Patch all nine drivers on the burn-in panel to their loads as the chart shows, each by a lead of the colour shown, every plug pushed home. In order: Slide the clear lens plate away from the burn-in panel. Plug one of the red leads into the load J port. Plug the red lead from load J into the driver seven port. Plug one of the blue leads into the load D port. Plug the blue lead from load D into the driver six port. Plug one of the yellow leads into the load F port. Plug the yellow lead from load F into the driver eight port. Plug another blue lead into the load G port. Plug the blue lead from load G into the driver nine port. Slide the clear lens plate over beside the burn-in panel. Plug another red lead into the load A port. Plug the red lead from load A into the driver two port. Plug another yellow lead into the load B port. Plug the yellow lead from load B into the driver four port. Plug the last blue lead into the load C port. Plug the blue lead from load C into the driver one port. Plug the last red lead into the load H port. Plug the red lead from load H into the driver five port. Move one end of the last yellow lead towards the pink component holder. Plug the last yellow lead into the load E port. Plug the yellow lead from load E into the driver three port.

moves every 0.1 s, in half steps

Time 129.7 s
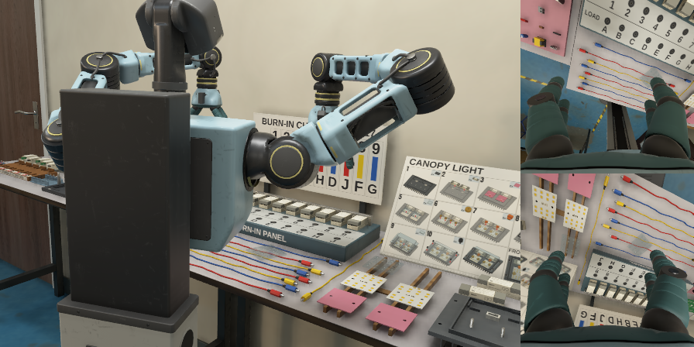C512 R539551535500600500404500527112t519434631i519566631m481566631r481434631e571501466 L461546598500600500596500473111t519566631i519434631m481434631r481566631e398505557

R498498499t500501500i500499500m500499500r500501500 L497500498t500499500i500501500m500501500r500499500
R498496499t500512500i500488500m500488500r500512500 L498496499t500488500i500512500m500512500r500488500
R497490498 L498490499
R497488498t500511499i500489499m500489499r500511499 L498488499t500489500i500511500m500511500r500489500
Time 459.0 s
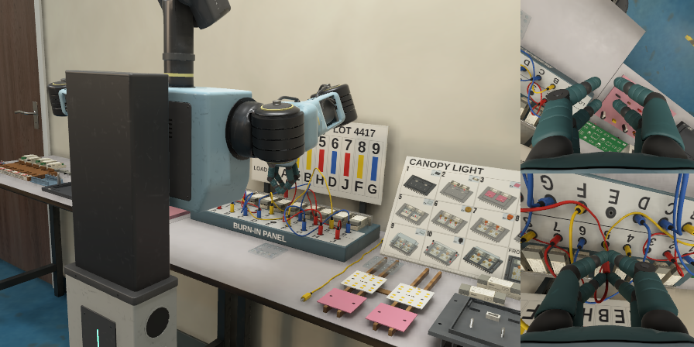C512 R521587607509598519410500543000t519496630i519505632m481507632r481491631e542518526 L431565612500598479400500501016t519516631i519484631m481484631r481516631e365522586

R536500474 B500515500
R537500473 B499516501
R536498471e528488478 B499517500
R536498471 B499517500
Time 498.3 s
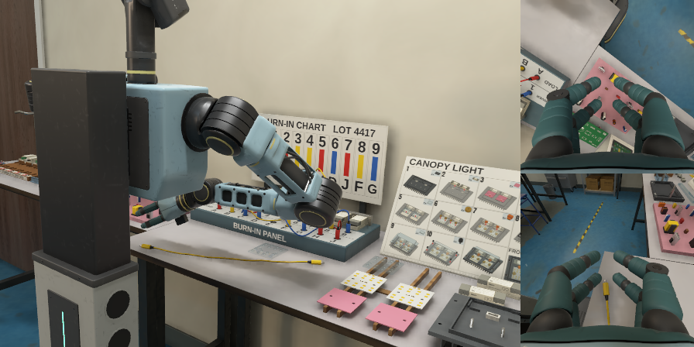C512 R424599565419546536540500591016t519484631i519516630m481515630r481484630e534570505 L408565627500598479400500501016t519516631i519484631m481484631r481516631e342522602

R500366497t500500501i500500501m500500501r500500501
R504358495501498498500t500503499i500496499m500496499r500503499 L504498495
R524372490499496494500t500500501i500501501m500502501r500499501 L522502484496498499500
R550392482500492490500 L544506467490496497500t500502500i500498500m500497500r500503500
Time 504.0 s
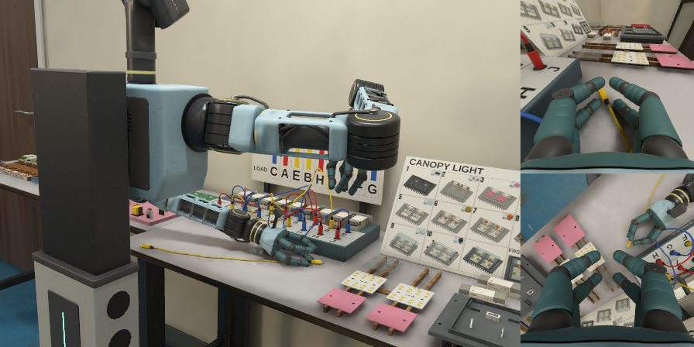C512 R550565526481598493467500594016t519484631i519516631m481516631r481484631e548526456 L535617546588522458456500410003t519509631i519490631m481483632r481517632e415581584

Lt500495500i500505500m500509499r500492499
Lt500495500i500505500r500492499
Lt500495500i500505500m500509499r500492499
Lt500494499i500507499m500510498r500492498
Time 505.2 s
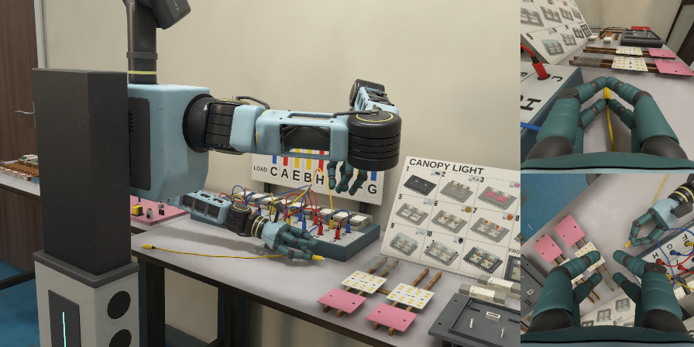C512 R551565526481598493467500594016t519484631i519516631m481516631r481484631e548526456 L536613545588522458457500410000t519504632i519493632m481491632r481509631e417578588

Lt500487494i500521490m500518491r500483492
Lt500486493i500522489m500520490r500482491
Lt500485492i500523488m500521489r500480490
Li500524486m500522488r500479489
Lt500484491i500525485m500523487r500478488
Lt500483491i500527485m500524487r500477488
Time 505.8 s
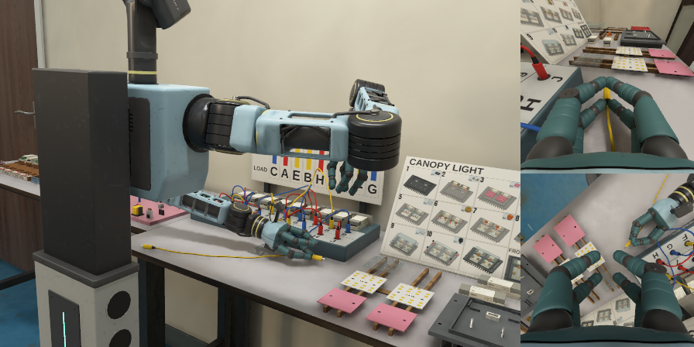C512 R551565526480598493467500594016t519484631i519516631m481516631r481484631e548526456 L536613545588522458457500410000t519503632i519493632m481492632r481508631e417578588

Lt500482490i500527484m500525486r500476487
L494490505503506502500i500529483m500526485r500475486
L488476516508514506500t500481489i500530482m500527484r500474485
L477452535513530512500i500531481m500528483r500473484
L463428555520546520500t500480488i500532480m500529482r500472483
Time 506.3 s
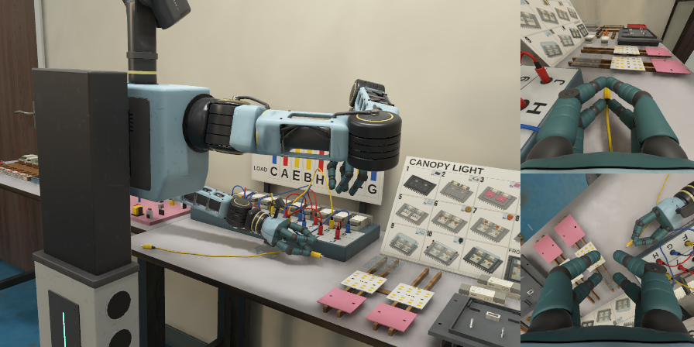C512 R551565526480598493467500594016t519484631i519516631m481516631r481484631e548526456 L535610547584526453451502413000t519503632i519494633m481492632r481508631e418573594

L454410570524558528500t500479487i500533478m500530481r500471482
L448400578529564531500t500478486i500533477m500531479r500470480e527338582
L447398580533566534500i500534476m500532479r500469480e530350554
L446398577537564534500t500477486i500535475m500533478r500468479
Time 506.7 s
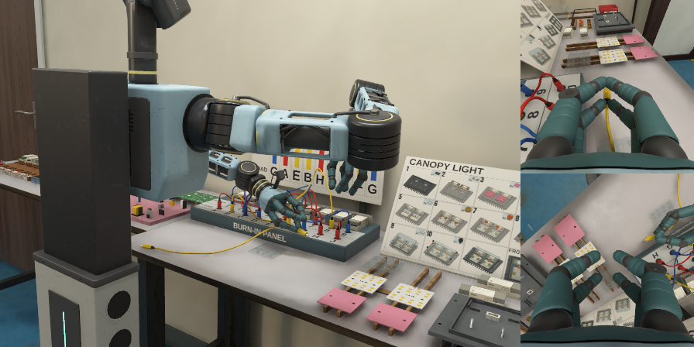C512 R551565526480598493467500594016t519484631i519516631m481516631r481484631e548526456 L528598556565542437429504430000t519503631i519494633m481492632r481508631e421549609

L453410572544558535500t500476485i500536474m500534477r500467478
L463428565553546533500t500476484i500537472m500535475r500466476
L470446558561534532500t500475483i500538471m500536474
L476460554569526531500i500539470m500536473r500465474
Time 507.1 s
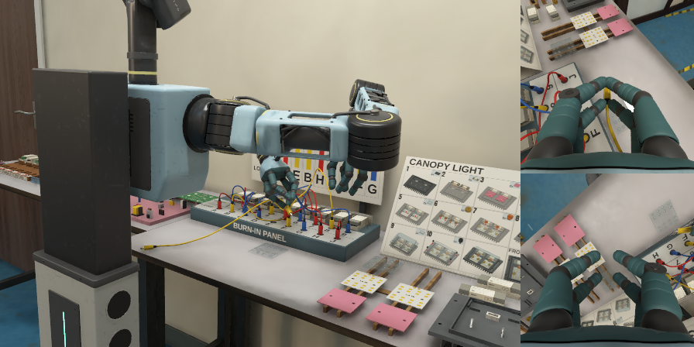C512 R551565526481598493467500594016t519484631i519516631m481516631r481484631e548526456 L520585569533570437410503456000t519503631i519494633m481492632r481508631e427530610

L480468552574522527500
L481474550577520526500e549398449
L481476550577520526500r500465475
L480478552579520528500
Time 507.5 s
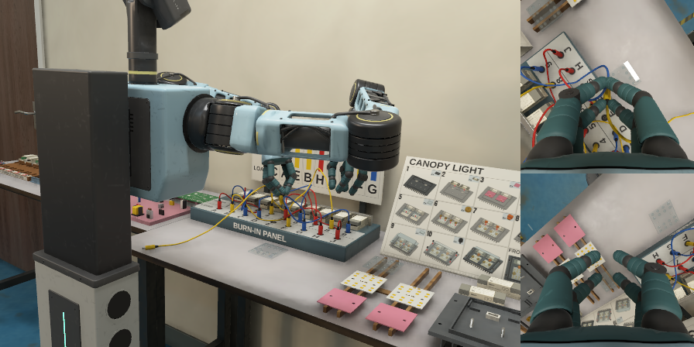C512 R551565526481598493467500594016t519484631i519516631m481516631r481484631e548526456 L517581577516593467405505469000t519503631i519494633m481492632r481508631e434514604

L478480554577520526500
L478484554576518525500
L484500550566516521500
L491522546553512516500
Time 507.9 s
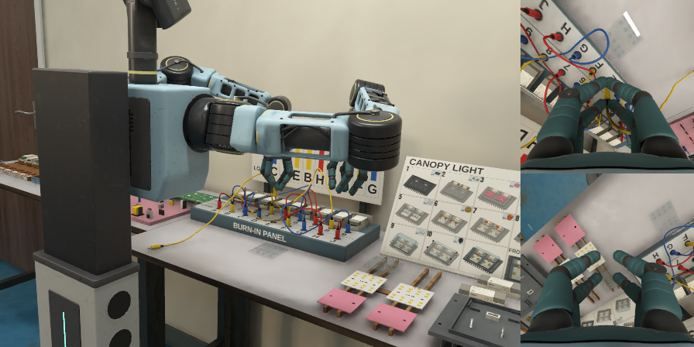C512 R551565526480598493467500594016t519484631i519516631m481516631r481484631e548526456 L514579586501600505402502480000t519503631i519494633m481492632r481508631e439505594

L499540536535508510500
L503548527e524538488
L504540515
L500524507504502501500
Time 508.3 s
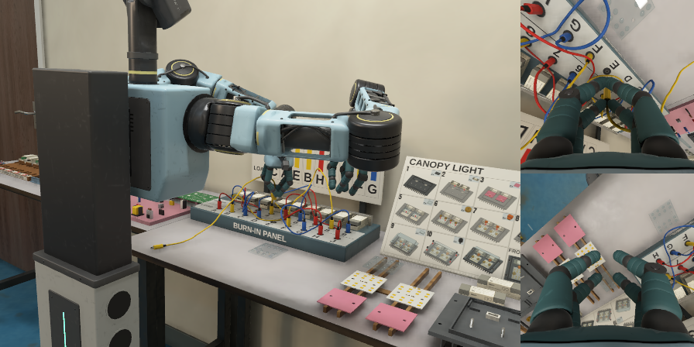C512 R551565526480598493467500594016t519484631i519516631m481516631r481484631e548526456 L514586592497598519401500484000t519503631i519494633m481492632r481508631e443509591

hold
hold
L497500498
hold
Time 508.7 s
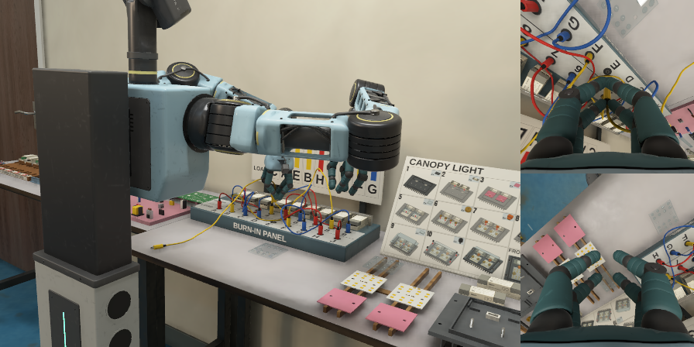C512 R551565526481598493467500594016t519484631i519516631m481516631r481484631e548526456 L514587592497598521401500484000t519503631i519494633m481492632r481508631e444510591

hold
hold
hold
hold
hold
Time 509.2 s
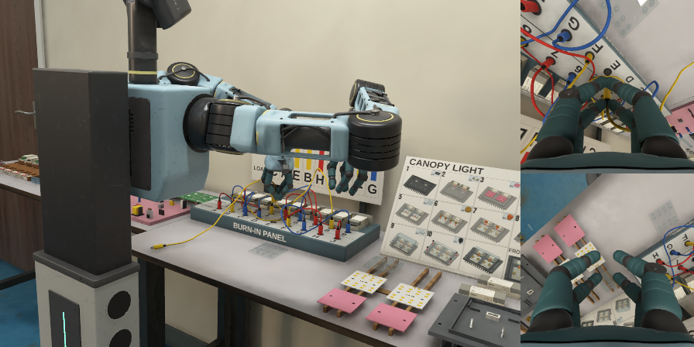C512 R551565526480598493467500594016t519484631i519516631m481516631r481484631e548526456 L514587592497598521401500484000t519503631i519494633m481492632r481508631e444510591

hold
hold
hold
hold
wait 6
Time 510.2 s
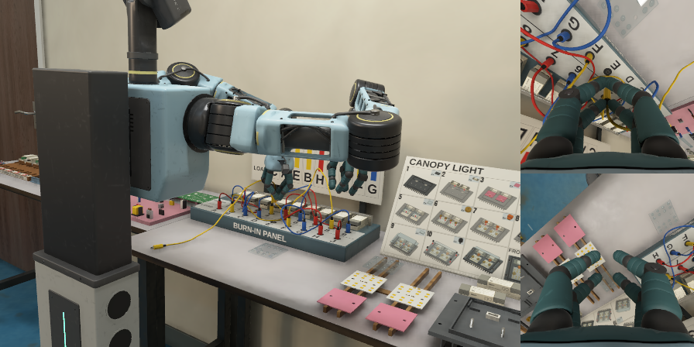C512 R551565526480598493467500594016t519484631i519516631m481516631r481484631e548526456 L514587592497598521401500484000t519503631i519494633m481492632r481508631e444510591

hold
hold
hold
hold
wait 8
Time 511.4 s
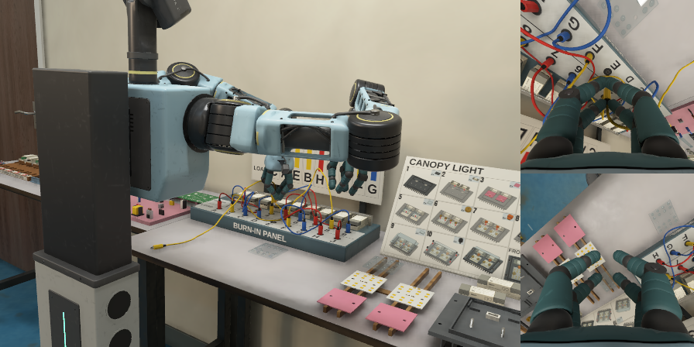C512 R551565526480598493467500594016t519484631i519516631m481516631r481484631e548526456 L514587592497598521401500484000t519503631i519494633m481492632r481508631e444510591

hold
hold
hold
hold
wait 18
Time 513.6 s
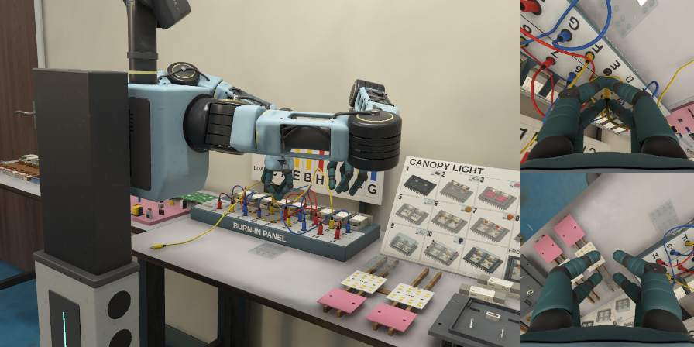C512 R551565526480598493467500594016t519484631i519516631m481516631r481484631e548526456 L514587592497598521401500484000t519503631i519494633m481492632r481508631e444510591

hold
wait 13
L497498498
L499500492
L500500483e504512498
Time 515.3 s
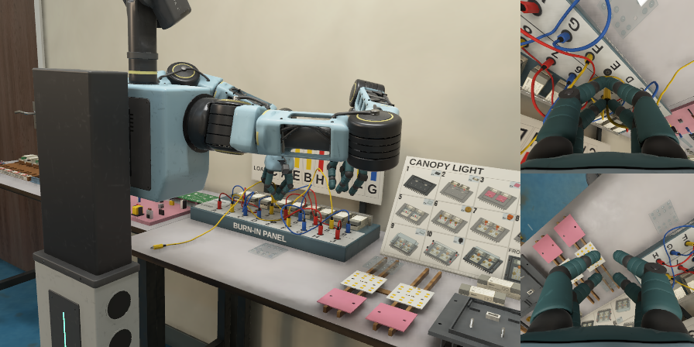C512 R551565526480598493467500594016t519484631i519516631m481516631r481484631e548526456 L514587592497598521401500484000t519503631i519494633m481492632r481508631e444510591

L501502468e508518496
L502506460
L501518461
L500530476501500498500
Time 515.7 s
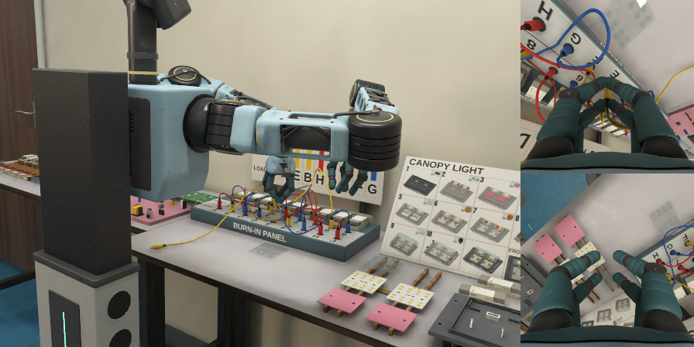C512 R551565526480598493467500594016t519484631i519516631m481516631r481484631e548526456 L515589586496598521401500484000t519503631i519494633m481492632r481508631e445512590

L497544498
L494552518e498544513
L490548530
L489538532
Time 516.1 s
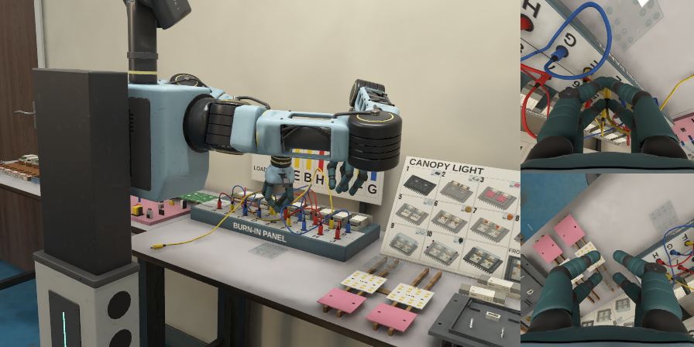C512 R551565526480598493467500594016t519484631i519516631m481516631r481484631e548526456 L515597588497598521401500484000t519503631i519494633m481492632r481508631e445517591

L490528527
L492520521
L494514515
L496510509
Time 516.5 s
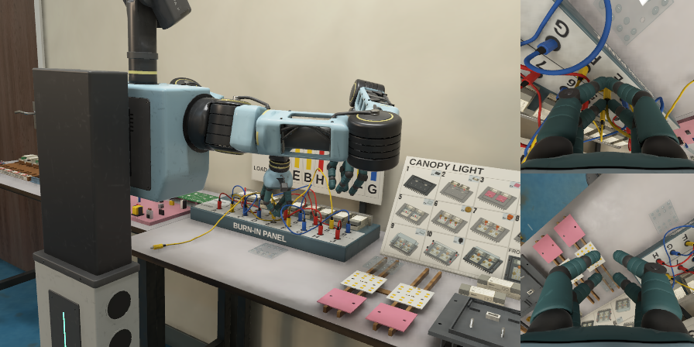C512 R551565526480598493467500594016t519484631i519516631m481516631r481484631e548526456 L514600592497598521401500484000t519503631i519494633m481492632r481508631e444520593

L496508505
L497508500
L497508500
L497510498
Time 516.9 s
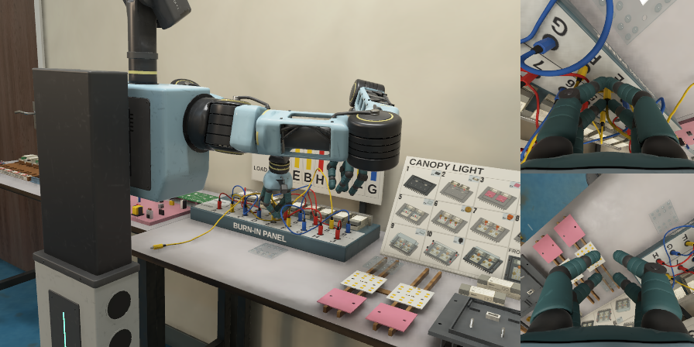C512 R551565526480598493467500594016t519484631i519516631m481516631r481484631e548526456 L514602592497598521401500484000t519503631i519494633m481492632r481508631e445521593

L497512500
L497512500
L497510500
hold
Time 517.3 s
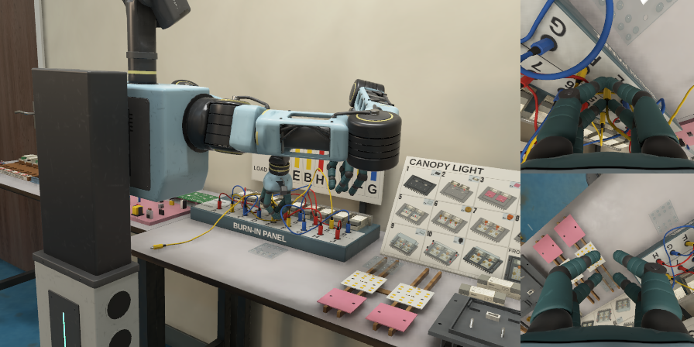C512 R551565526481598493467500594016t519484631i519516631m481516631r481484631e548526456 L514603592497598522401501484000t519503631i519494633m481492631r481508631e445522593

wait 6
L497510500
L497516500
L497520500
L496522499
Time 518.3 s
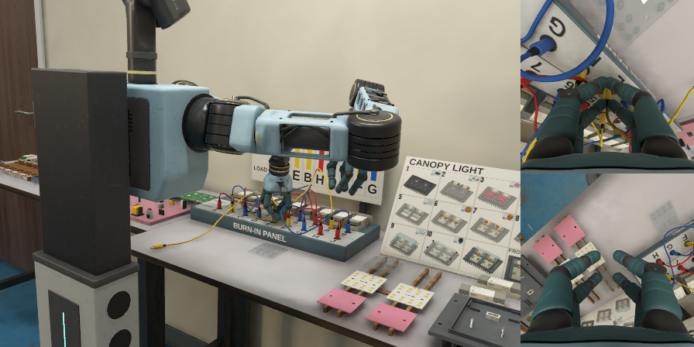C512 R551565526481598493467500594016t519484631i519516631m481516631r481484631e548526456 L514603592497597522401501484000t519503631i519494633m481492631r481508631e445522593

hold
L497512500
L497506500m500536474
L497498500
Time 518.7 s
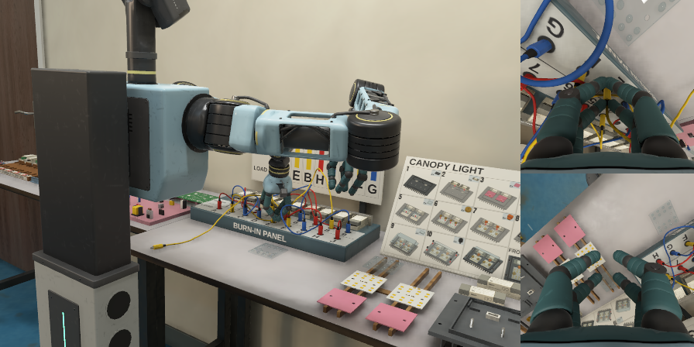C512 R551565526481598493467500594016t519484631i519516631m481516631r481484631e548526456 L514604592497597522401501484000t519503631i519494633m481492631r481508631e445523592

hold
L497498500
hold
hold
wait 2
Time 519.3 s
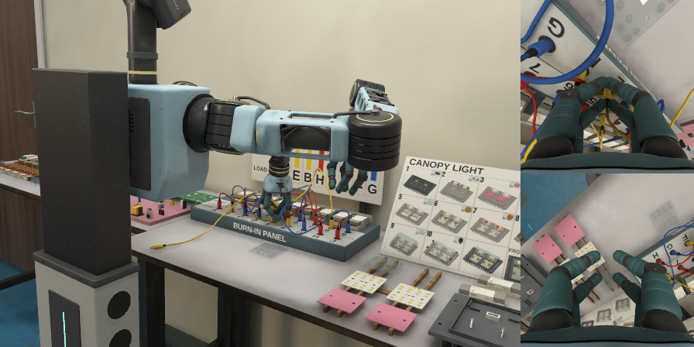C512 R551565526480598493467500594016t519484631i519516631m481516631r481484631e548526456 L514604592497598521401500484000t519503631i519494633m481492631r481508631e445523593

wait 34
Lt500477485i500536473m500534476r500467477
Lt500490493i500521486m500520488r500481489
Lt500506498i500500496m500501497r500499498
Lt500513500i500490499m500492500r500508500
Lm500492500r500509500
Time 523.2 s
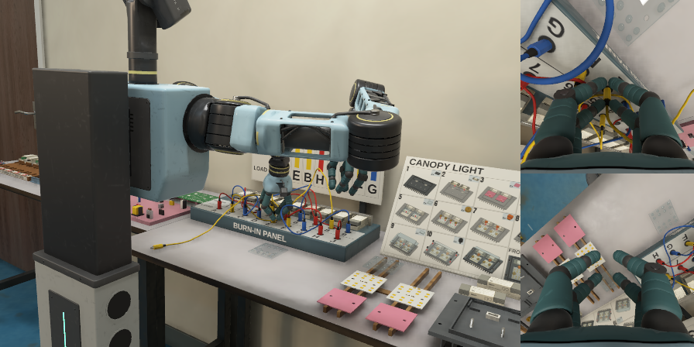C512 R551565526480598493467500594016t519484631i519516631m481516631r481484631e548526456 L514604592497598521401500484006t519512630i519490630m481488631r481512630e445523593

Lt500507501m500492500r500508501
Lm500497500r500503500
Li500497500
L497490500r500499500
L497472500i500497500
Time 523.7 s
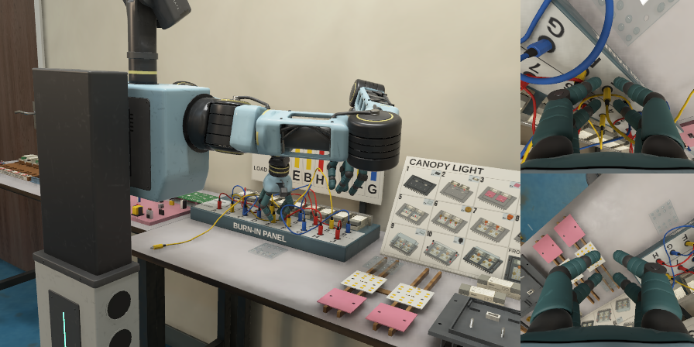C512 R551565526480598493467500594016t519484631i519516631m481516631r481484631e548526456 L514604592497598521401500484015t519516631i519484631m481483631r481517631e445523593

L497444500
L496408499e489450505
R492498501 L493384500i500501500e484436505
R485500504499500502500 L485372504e477428508
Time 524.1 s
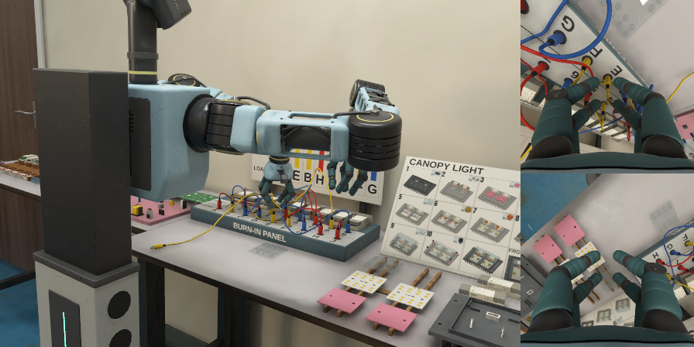C512 R551565526480598493467500594016t519484631i519516631m481516631r481484631e548526456 L514594592497598521401501484017t519516631i519482631m481483631r481516631e443516594

R467504515498500506500 L463384510494502501500
R435512532496500512500 L426410523492502501500
R404518551493500520500t500498500i500503500m500502500r500497500 L390438536487504501500
R380522563492500524500 L360460549483506500500e369460585
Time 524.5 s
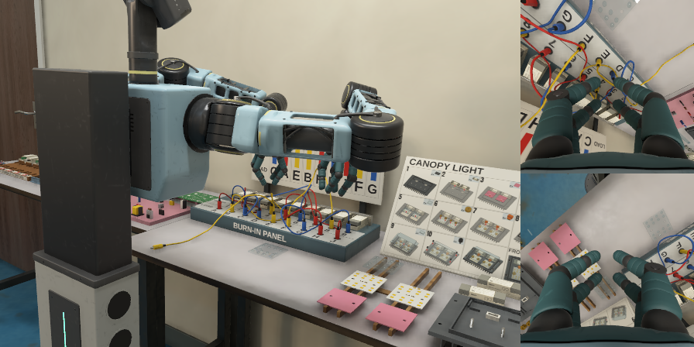C512 R543567530475597491467500594017t519483631i519516631m481516631r481484631e550527460 L506576595498598518401501486016t519516631i519484631m481483631r481516631e433506601

R365524570490500527500 L342472554480506500500
R358526573492500529500 L335480553480506500500
R357528571490502530500e514526597 L334482552479506502500
R357528571490502530500 L334482552479508502500e327506540
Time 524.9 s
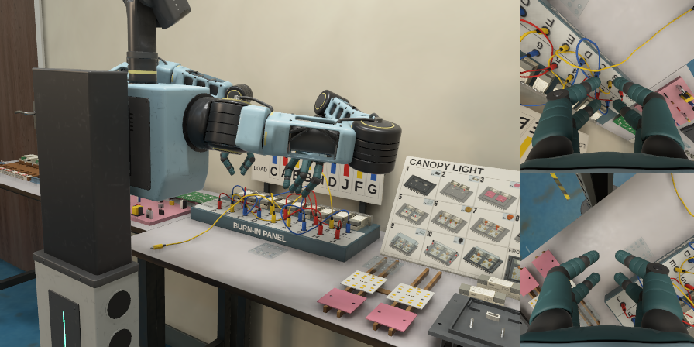C512 R521571542462591486467500594021t519482631i519518631m481518631r481481631e553532474 L481572604500600509401501489016t519516631i519484631m481483631r481516631e407502614

R357528571490502530500 L334484552479508502500e328512523
R355528573492502531500 L332484554480508503500
R355528573492502531500 L332484554480508503500
R355530573492502531500 L334484552480508500500
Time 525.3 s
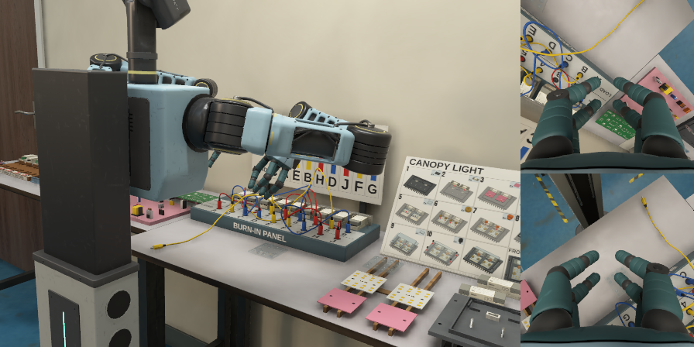C512 R499576553447583481467501595021t519482631i519519631m481518631r481481631e553537491 L455570612500600498400500494016t519516631i519484631m481483631r481516631e379505617

R357530574492502531500 L334484552480506500500
R357530574492502531500 L335486553480506500500
R357532571492502531500 L336486552480508503500
R359536568491502533500 L343486549480508503500
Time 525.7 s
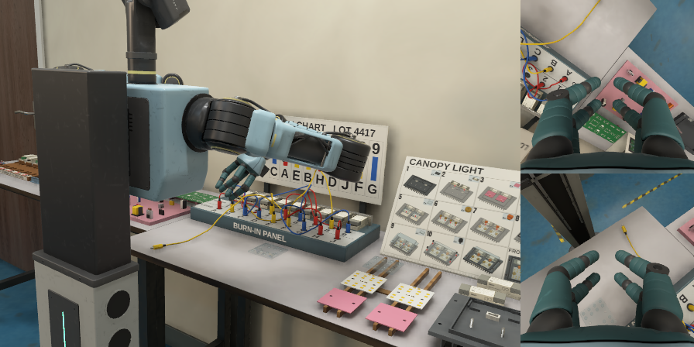C512 R476580565434572477467501595021t519482631i519519631m481518631r481481631e546545509 L430567621502599487400501498016t519516631i519484631m481483631r481516631e354514610

R364546554490502537500e431562578 L362488543483506503500
R374564534487504545500 L395490532488504503500
R386586511484504553500 L430494518492504504500
R397604489482504559500 L464496509
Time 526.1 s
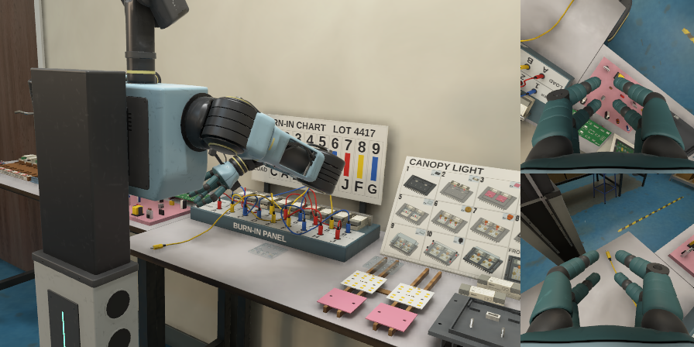C512 R455589572420553472467501595021t519482631i519519631m481518631r481481631e535557520 L411565627501598480400501500016t519516631i519484631m481483631r481516631e343521603

R410612477483502557500
R424610475488502548500 L496498499499500502500
R442596478491502533500
R460576483496502519500
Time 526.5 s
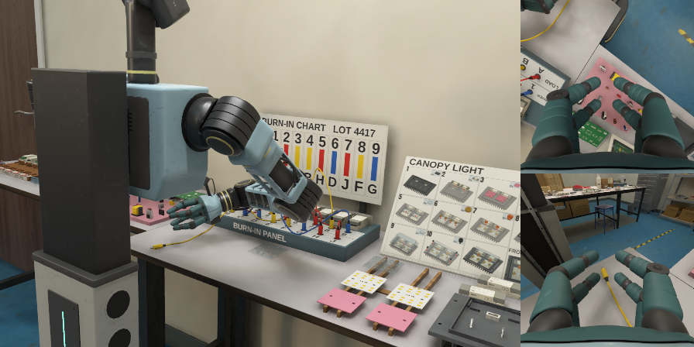C512 R442605569409527469468500595021t519482631i519519631m481518631r481481631e522572518 L409565628500598479400500501016t519516631i519484631m481483631r481516631e343521602

R477552488499502509500
hold
hold
hold
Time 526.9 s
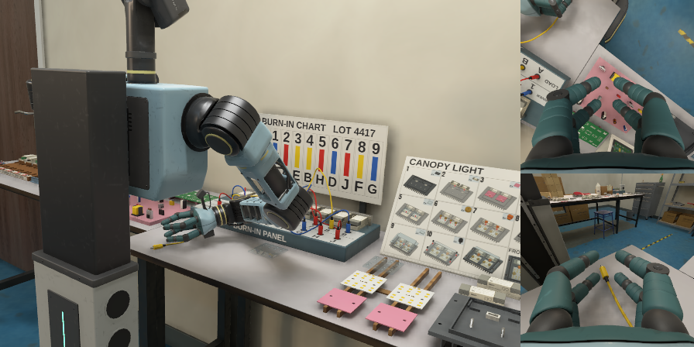C512 R439611568408523469468500595021t519482631i519519631m481518631r481481631e518576518 L409565628500598479400500501016t519516631i519484631m481483631r481516631e343521603

hold
R501500498
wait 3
L501498496
R502500497 L502498494
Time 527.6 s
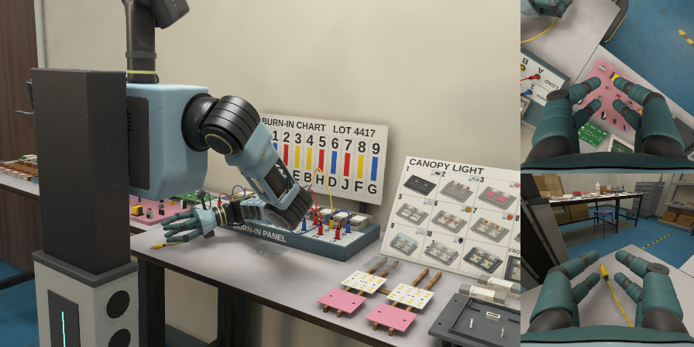C512 R439612568408523469468500595021t519482631i519519631m481518631r481481631e518576518 L409565628500598479400500501016t519516631i519484631m481483631r481516631e343521603

hold
hold
R502498497 L502498497
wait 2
R496508495
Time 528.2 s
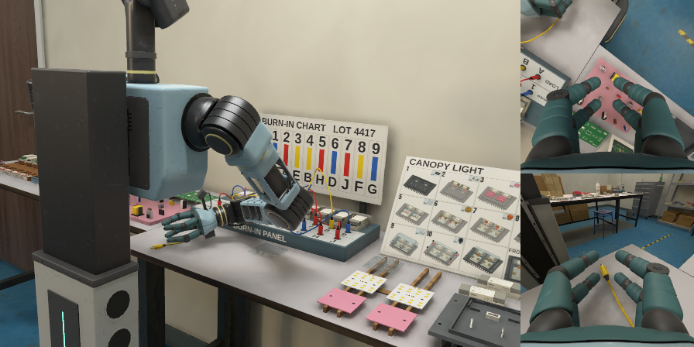C512 R439612568408523469468500595021t519482631i519519631m481518631r481481631e518576517 L409565628500598478400500501016t519516631i519484631m481483631r481516631e343521603

R492516494
R486526492e488506506
R486530492499500502500e485506507
R489530495
